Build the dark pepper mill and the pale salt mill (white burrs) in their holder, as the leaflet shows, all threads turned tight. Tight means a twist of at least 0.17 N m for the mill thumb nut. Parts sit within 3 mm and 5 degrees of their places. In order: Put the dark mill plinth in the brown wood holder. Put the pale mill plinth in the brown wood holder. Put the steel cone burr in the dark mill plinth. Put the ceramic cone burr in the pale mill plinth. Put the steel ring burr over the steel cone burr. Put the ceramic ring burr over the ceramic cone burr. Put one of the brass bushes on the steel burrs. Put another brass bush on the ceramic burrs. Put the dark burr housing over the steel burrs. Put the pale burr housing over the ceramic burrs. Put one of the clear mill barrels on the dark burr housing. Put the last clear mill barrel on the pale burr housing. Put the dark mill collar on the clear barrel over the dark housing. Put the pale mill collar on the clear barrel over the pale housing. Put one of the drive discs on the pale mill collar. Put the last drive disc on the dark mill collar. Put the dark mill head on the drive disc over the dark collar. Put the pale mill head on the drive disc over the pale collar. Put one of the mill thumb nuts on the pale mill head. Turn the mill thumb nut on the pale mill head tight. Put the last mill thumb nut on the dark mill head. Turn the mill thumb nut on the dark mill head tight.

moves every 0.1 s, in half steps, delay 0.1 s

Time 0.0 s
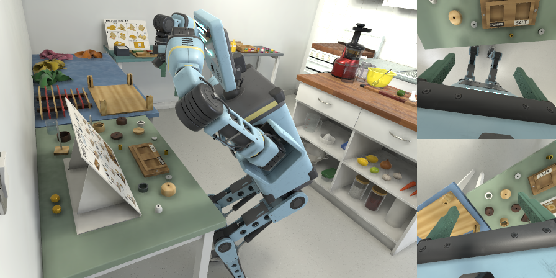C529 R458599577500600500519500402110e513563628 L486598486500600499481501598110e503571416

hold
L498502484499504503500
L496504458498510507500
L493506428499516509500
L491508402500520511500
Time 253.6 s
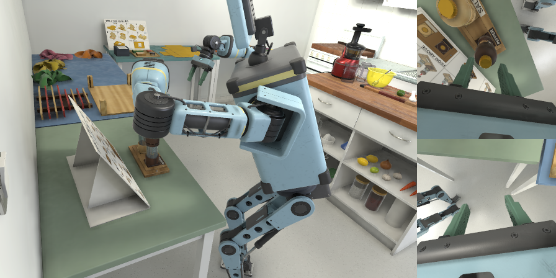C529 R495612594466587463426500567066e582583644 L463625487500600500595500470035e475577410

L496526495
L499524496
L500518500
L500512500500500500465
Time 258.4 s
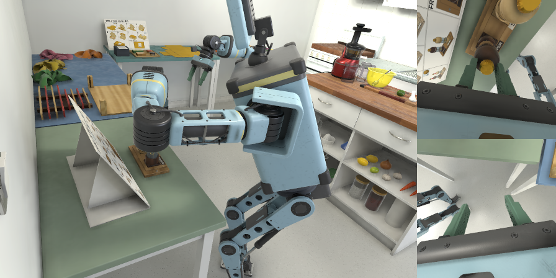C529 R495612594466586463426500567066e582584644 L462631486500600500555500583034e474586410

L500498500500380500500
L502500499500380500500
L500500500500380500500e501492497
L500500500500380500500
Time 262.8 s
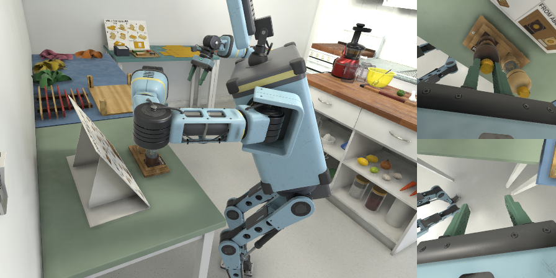C529 R495612594466586463426500567066e582583644 L463631486500600500434500575024e474585410

L500500500500620500500
L500500500500620500500e500500500
L500502500500620500500
L500502500500620500500
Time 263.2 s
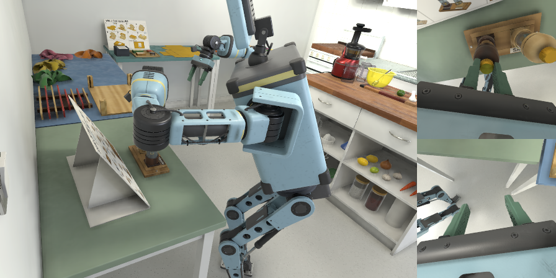C529 R495612594466587463426500567066e582583644 L463631486500600500516500599024e474586410

L500502500500620500500
L500502500502620499500e500500500
L500502500502612499500
L500500500500570500500
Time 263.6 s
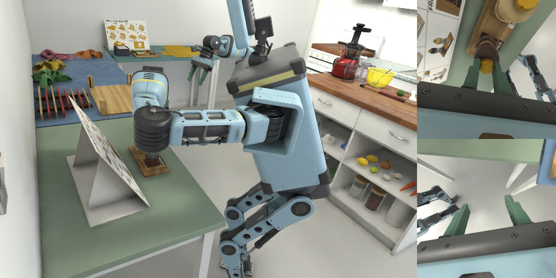C529 R495612594466587463426500567066e582584644 L463631486500600500586500550024e474586410

L500500500500528500500
hold
hold
L500500500500498500510
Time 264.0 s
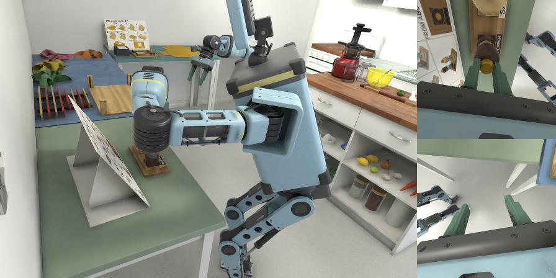C529 R495612594466586463426500567066e582584644 L463631486500600500595500530024e474586410

hold
hold
hold
L500500500500492500500
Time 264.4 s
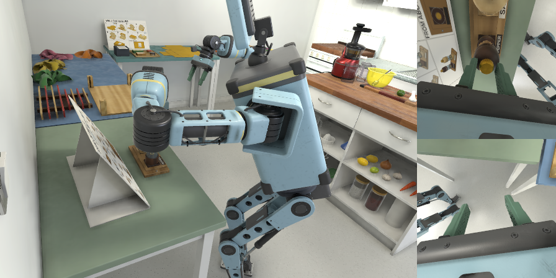C529 R495612594466586463426500567066e582584644 L463631486500600500595500531034e474586410

L500500500500452500500
L500500500500406500500
L500500500500384500500
L500500500500380500500e500494500
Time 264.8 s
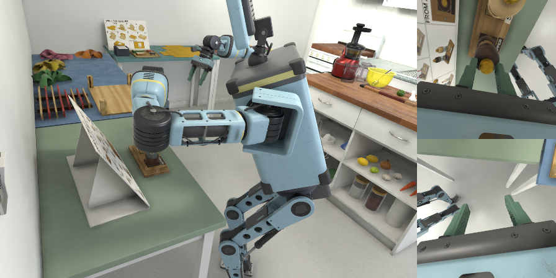C529 R495612594466586463426500567066e582584644 L463631486500600500571500570034e474587410

L500500500500382500500
L500500500500380500500
L500500500502380499500
L500500500502380499500e501492502
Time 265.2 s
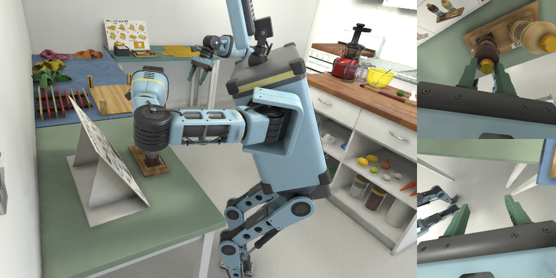C529 R495612594466586463426500567066e582584644 L463631486499600500491500600034e474586410

L500500500499382498500
L500500500499380498500
L500502500500380500500
L500500500500380500500e501492497
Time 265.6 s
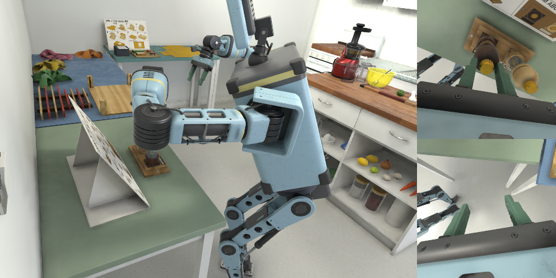C529 R495612594466587463426500567066e582584644 L463631486500600500417500556034e474585410

L500500500500380500500
L500498500500380500500
L500500500500380500500
L500500500500380500500
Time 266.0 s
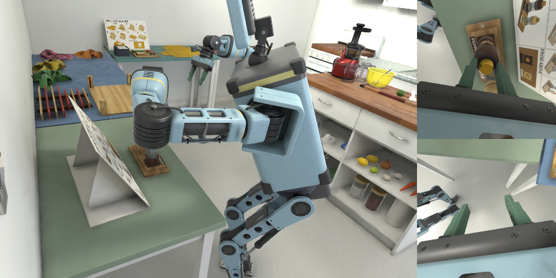C529 R495612594466586463426500567066e582583644 L463631486500600500404500471034e474584410

L500500500500380500500e500494500
L500500500500380500500
L500500500500382500500
L500500500500382500500e501490502
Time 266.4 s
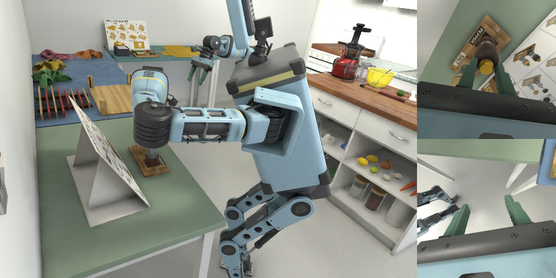C529 R495612594466586463426500567066e582584644 L463631486500600500462500407034e474583410

L500500500500380500500
L500500500500380500500
L500502500499380498500
L500500500499382498500e501490497
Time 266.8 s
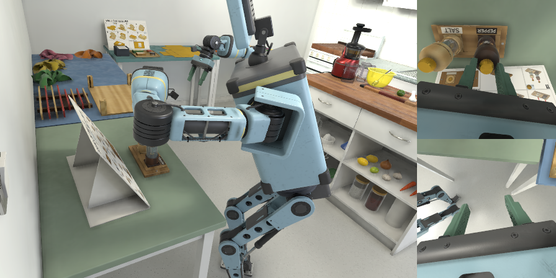C529 R495612594466587463426500567066e582583644 L463631486500600500547500412034e475582410

L500500500500380500500
L500498500500388500466
L500500500500428500500
hold
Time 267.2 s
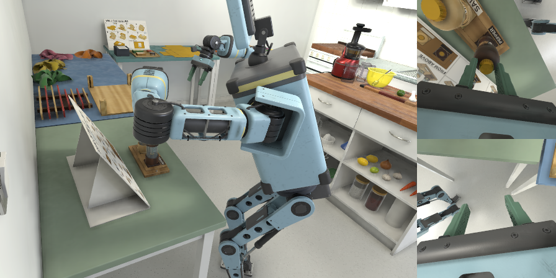C529 R495612594466586463426500567066e582584644 L463631486500600500597500475024e475580409

L500500500500496500500
L500500500500508500500
L500500500500550500500
L500500500500594500500
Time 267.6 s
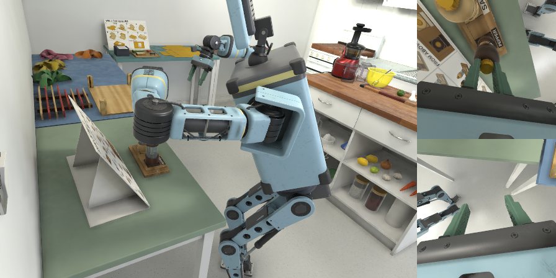C529 R495612594466586463426500567066e582584644 L463631486500600500596500474023e475581409

L500500500500616500500e500500500
L500500500500620500500
L500500500500620500500
L500500500500620500500
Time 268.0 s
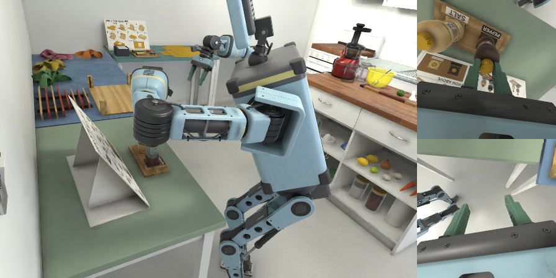C529 R495612594466586463426500567066e582583644 L463631486500600500544500410023e474582410

L500500500500620500500
L500500500500620500500e500502496
L500500500500620500500
L500500500500620500500
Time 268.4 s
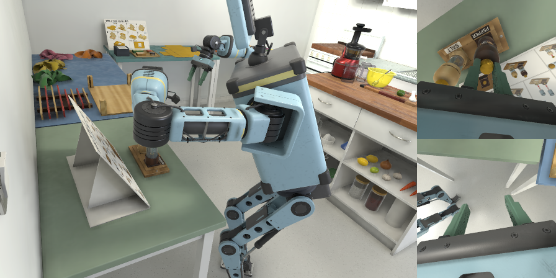C529 R495612594466587463426500567066e582584644 L463631486500600499459500409023e474583410

L500500500500620500500
L500500500502620499500e501502497
L500502500502620499500
L500502500500620500500
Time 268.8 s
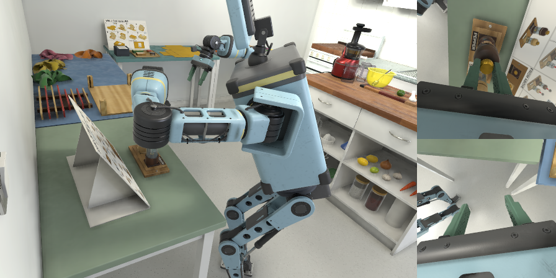C529 R495612594466586463426500567066e582583644 L462631486500600500403500474023e474584410

L502502499500620500500
L500502500500620500500
L499502498500618500500e500500500
L500502500500620500500
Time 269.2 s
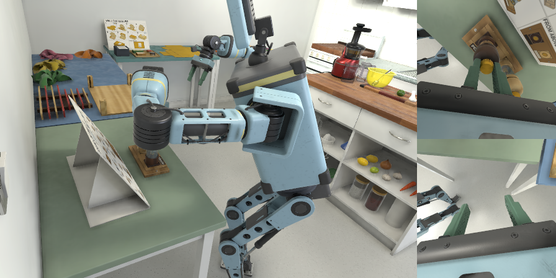C529 R495612594466587463426500567066e582583644 L463631486500600500419500559023e474585410

L500502500500620500500
L500502500500620500500
L500502500500620500500e500502500
L500502500500620500500
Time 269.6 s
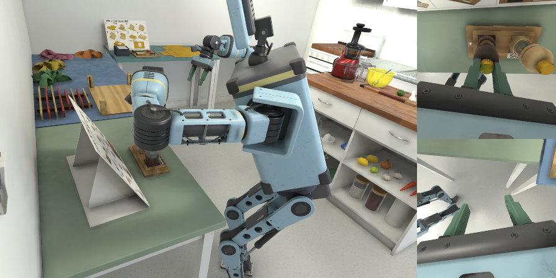C529 R495612594466586463426500567066e582584644 L463631486500600500494500600023e474586410

L500502500500620500500
L500502500500620500500
L500502500500620500500e500500500
L500502500500612500500
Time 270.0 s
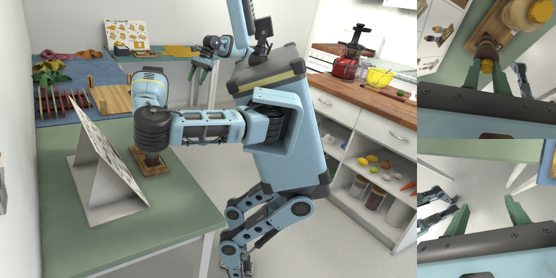C529 R495612594466586463426500567066e582584644 L463631486500600500573500568023e474587410

L500502500500572500500
hold
hold
hold
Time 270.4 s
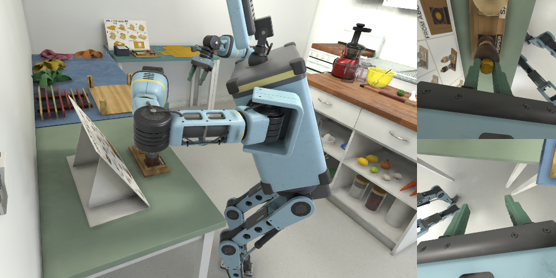C529 R495612594466586463426500567066e582584644 L463631486500600500595500531023e474587410

L500502500500500500511
hold
hold
hold
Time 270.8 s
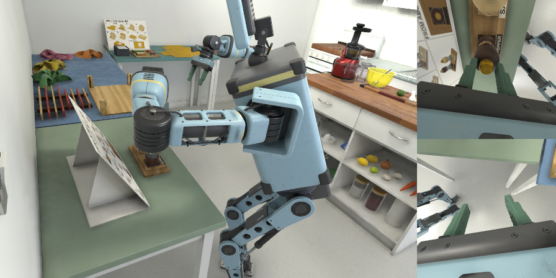C529 R495612594466587463426500567066e582584644 L463632486500600500595500531034e474587410

L500498500500472500500
L500498500500426500500
L500500500500394500500
L500500500500382500500e500494500
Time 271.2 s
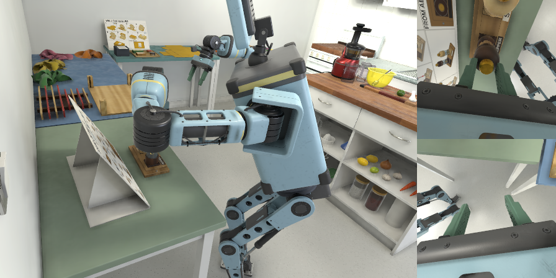C529 R495612594466586463426500567066e582584644 L463632486500600500579500562034e474587410

L500500500500380500500
L500500500500380500500
L500502500502380499500e501494497
L500500500500380500500
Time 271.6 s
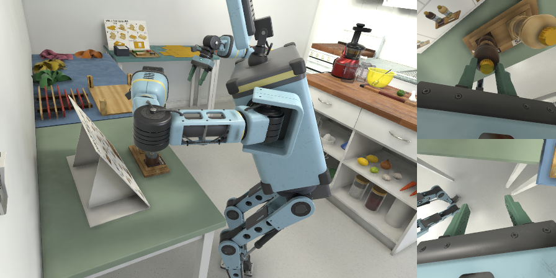C529 R495612594466586463426500567066e582584644 L463632486500600500502500600034e474586410

L499498498500380500500
L500498500500382500500
L500500500500382500500
L500500500500380500500e501494497
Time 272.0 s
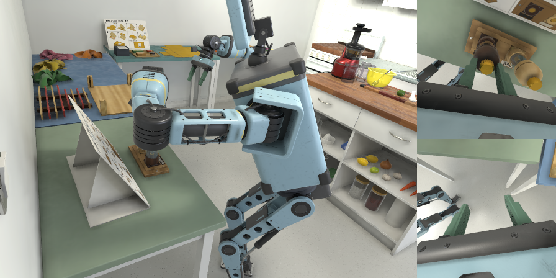C529 R495612594466586463426500567066e582584644 L463631486500600500424500565034e474585410

L500500500500380500500
L500500500500382500500
L500502500500382500500
L500500500500380500500e501492497
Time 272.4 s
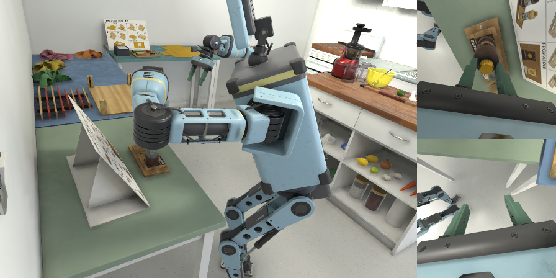C529 R495612594466587463426500567066e582584644 L463632486500600500402500482034e474584410

L500500500500380500500
L500500500500380500500
L500500500500380500500
L500500500500380500500e501490497
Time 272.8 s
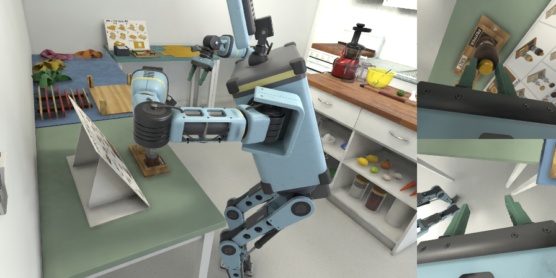C529 R495612594466587463426500567066e582583644 L463632486500600500452500412034e474583410

L500500500500382500500
L500498500500380500500
L500500500500380500500
L500500500500380500500
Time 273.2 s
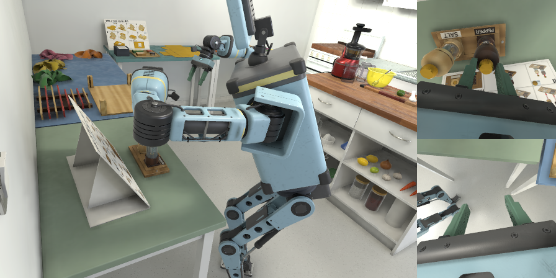C529 R495612594466586463426500567066e582584644 L463631486500600500537500407034e475582409

L500500500500382500500e501488502
L500500500500382500500
L500500500500406500466
L500500500499454498500
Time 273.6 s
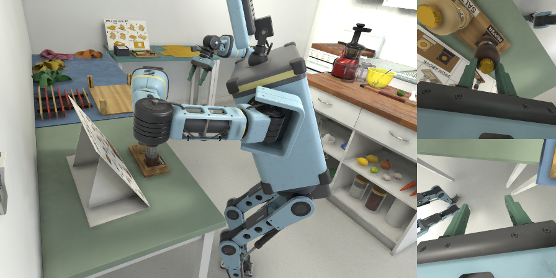C529 R495612594466586463426500567066e582583644 L463632486500600500595500468033e475580409

hold
hold
L500500500502526499500
L500500500502574499500
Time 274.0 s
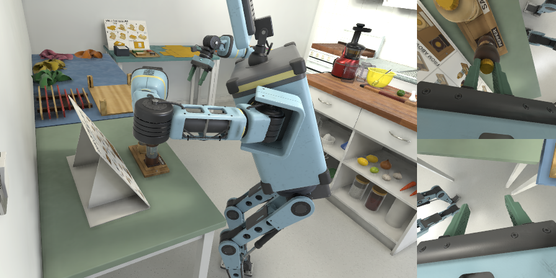C529 R495612594466587463426500567066e582583644 L462632486500600500597500477023e475581409

L500500500500608500500
L501500502500618500500
L500500500500620500500e500498500
L500500500500618500500
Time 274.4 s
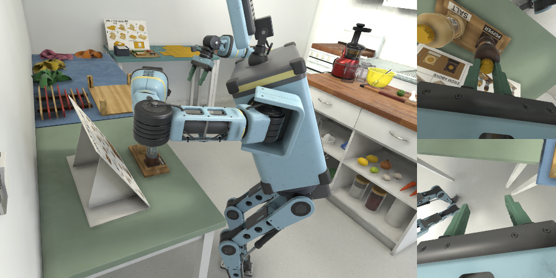C529 R495612594466587463426500567066e582583644 L462632486500600500553500415023e475582410

L502500499500618500500
L502500499500620500500
L500500500500620500500
L499500498500620500500
